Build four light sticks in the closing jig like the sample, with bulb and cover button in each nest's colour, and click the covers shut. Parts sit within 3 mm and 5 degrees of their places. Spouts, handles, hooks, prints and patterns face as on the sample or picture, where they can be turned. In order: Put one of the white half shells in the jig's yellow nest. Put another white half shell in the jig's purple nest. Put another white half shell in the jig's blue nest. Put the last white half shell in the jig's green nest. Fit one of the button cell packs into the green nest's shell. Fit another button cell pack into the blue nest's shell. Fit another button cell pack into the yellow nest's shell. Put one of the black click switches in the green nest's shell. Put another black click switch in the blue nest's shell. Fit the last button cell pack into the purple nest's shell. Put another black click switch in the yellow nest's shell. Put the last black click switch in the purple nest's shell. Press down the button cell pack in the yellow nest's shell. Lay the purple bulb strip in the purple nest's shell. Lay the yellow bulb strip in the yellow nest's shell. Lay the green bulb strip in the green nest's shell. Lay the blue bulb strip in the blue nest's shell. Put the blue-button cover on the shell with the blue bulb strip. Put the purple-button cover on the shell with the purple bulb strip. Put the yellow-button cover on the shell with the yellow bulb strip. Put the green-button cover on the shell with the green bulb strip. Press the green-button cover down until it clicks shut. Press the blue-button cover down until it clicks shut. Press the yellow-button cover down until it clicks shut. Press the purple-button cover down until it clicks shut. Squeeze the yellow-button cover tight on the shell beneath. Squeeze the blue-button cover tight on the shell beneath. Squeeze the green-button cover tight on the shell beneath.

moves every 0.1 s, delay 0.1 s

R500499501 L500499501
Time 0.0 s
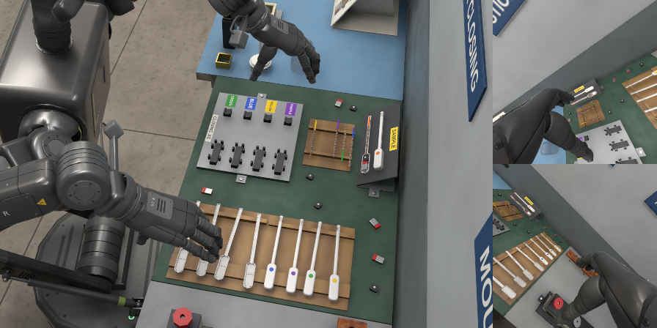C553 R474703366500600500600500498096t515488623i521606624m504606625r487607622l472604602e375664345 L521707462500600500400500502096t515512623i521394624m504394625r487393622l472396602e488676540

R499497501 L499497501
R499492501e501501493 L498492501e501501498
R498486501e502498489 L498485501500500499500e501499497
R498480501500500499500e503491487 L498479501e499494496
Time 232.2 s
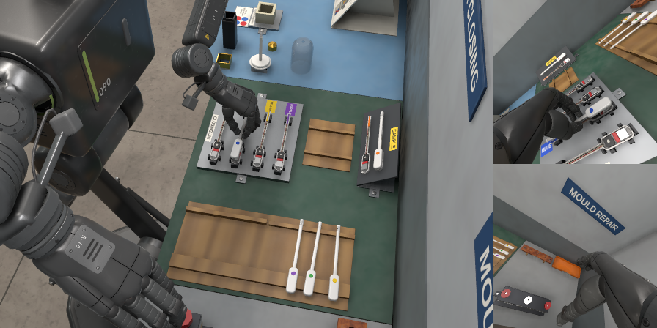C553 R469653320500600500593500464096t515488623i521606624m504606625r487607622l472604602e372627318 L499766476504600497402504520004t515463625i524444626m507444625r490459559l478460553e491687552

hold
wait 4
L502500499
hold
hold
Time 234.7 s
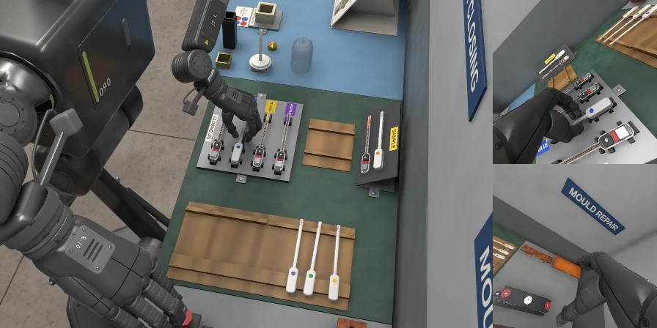C553 R469653320500600500593500464096t515488623i521606624m504606625r487607622l472604602e372627318 L499770476505600498402505519014t515468625i524439626m507439625r490460560l478460555e491689551

L501492498i500501500r500500502
L502486496r500500502l500500502
L506482486i500500499m500499500r500500502
L511483472i500499500r500500502l501500502
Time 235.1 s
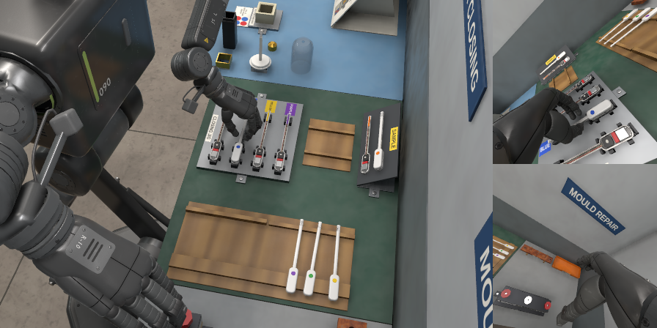C553 R469653320500600500593500464096t515488623i521606624m504606625r487607622l472604602e372627318 L499768476505600498402505519013t515467624i524439626m507439625r490460563l478460557e491688552

L517487457r500500502e520525470
L521492446e524533457
L523496440l500501501e524535448
L523499437e521533444
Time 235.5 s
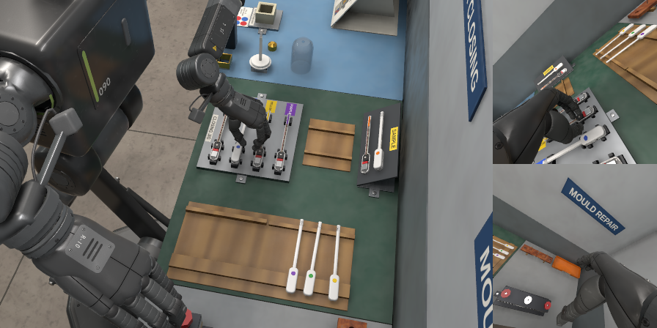C553 R469653320500600500593500464096t515488623i521606624m504606625r487607622l472604602e372627318 L504762463505600498402505519014t515467624i524438626m507438625r490460566l479460559e497697541

L523499438e520527442
L522499439e517521442
L523500439500500500500e515517441
L523500439e512512442
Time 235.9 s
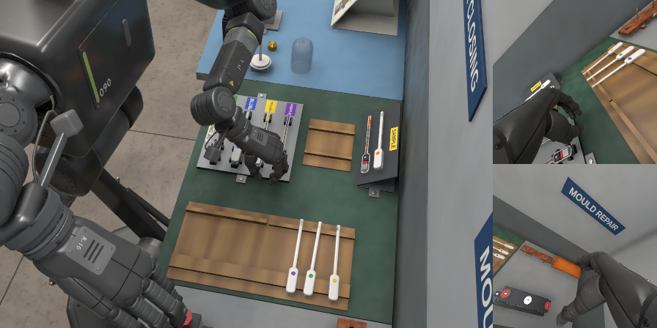C553 R469653320500600500593500464096t515488623i521606624m504606625r487607622l472604602e372627318 L513761435505600499402505519014t515467624i524438626m507438625r490460566l478461559e505708518

L523503441e509508444
L521505443
L519509451
L516511457
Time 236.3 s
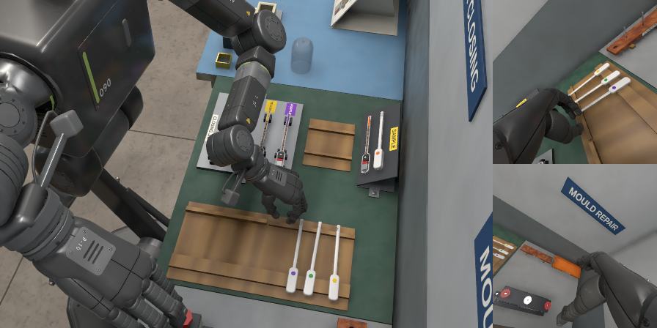C553 R469653319500600500593500464096t515488623i521606624m504606625r487607622l472604602e372627318 L522762411504600499402504519014t515467624i524438626m507438625r490460566l478461559e509712495

L513511468500501500500
L509509477
L506507487
L503504494
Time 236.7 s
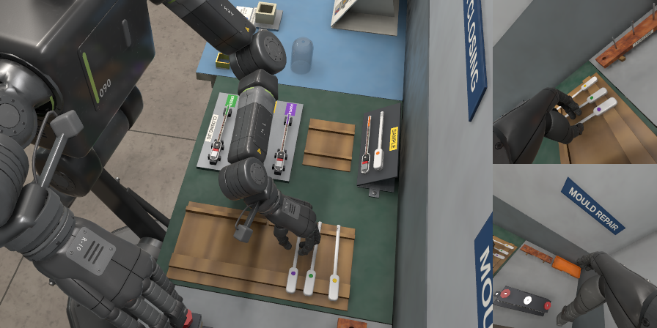C553 R469654319500600500593500464096t515488623i521606624m504606625r487607622l472604602e372627318 L527766397504600500402504520014t515467624i524438626m507438625r490460566l478461559e508713481

L502502498
hold
hold
L500499501
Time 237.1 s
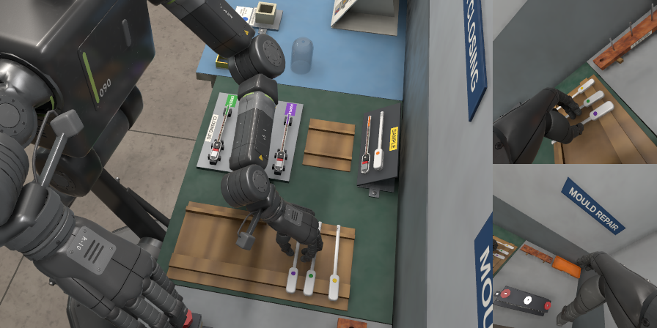C553 R469653320500600500593500464096t515488623i521606624m504606625r487607622l472604602e372627318 L528768394504600499402504520014t515467624i524438626m507438625r490460566l478461559e508713479

hold
hold
hold
L500499502
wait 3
L500503501
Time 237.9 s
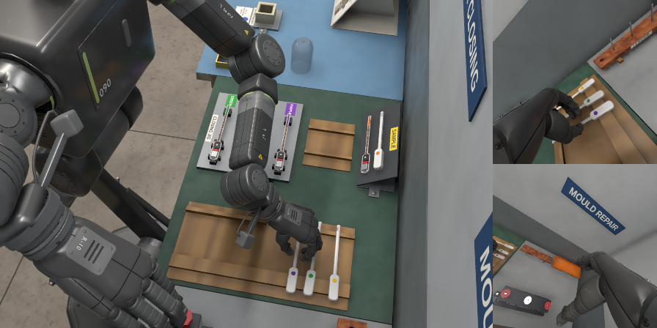C553 R469653320500600500593500464096t515488623i521606624m504606625r487607622l472604602e372627318 L528768395504600499402504520014t515467624i524438626m507438625r490460566l478461559e508713480

L500507501e500500498
L500510501e500500498
L501510500
L501509501
